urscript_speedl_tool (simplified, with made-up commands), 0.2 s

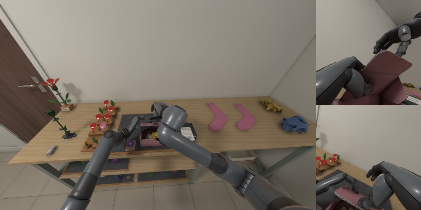R -18 396 412, -28 92 28, -6 -31 95, 60, tips 17 9 123, 27 86 124, 6 86 124, -16 86 121. L -50 488 446, 91 34 25, -4 67 -74, 5, tips 15 -32 123, 24 -53 123, 6 -54 124, -13 -54 120. Base. Camera 638, 0 61 79, 100 0 0

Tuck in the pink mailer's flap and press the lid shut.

right: speedl(in_tool([-0.027, -0.083, 0.076, 0.00, 0.00, 0.00]), a=5)
right: rq_move(90)
right: set_thumb([0.000, 0.000, 0.000])
right: set_index([0.000, 0.000, 0.000])
right: set_middle([0.000, 0.000, 0.000])
right: set_ring([0.000, 0.000, 0.000])
left: speedl(in_tool([0.000, -0.004, -0.002, -0.24, 0.07, -0.59]), a=5)
left: rq_move(255)
left: set_thumb([0.000, 0.000, 0.000])
left: set_index([0.000, 0.000, 0.000])
left: set_middle([0.000, 0.000, 0.000])
left: set_ring([0.000, 0.008, -0.003])
set_base([0.000, 0.000, 0.00])
